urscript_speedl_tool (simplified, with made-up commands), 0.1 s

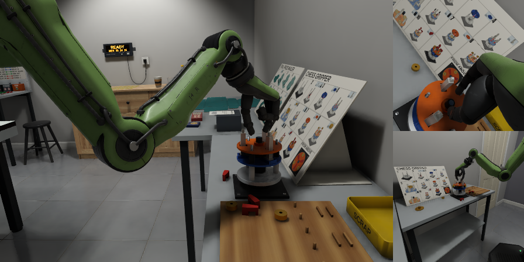R 145 192 665, 0 100 0, 93 0 37, 13, tips 15 26 124, 16 67 125, 7 43 73, -10 41 65. Base. Camera 352, -1 27 96, 100 5 0

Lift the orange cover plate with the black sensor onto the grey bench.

speedl(in_tool([0.003, -0.001, 0.046, 0.00, 0.00, 0.00]), a=5)
rq_move(222)
set_thumb([0.000, -0.023, 0.020])
set_index([-0.006, 0.031, 0.007])
set_middle([0.010, -0.001, 0.008])
set_ring([0.000, 0.000, 0.018])
set_base([0.000, 0.000, 0.00])
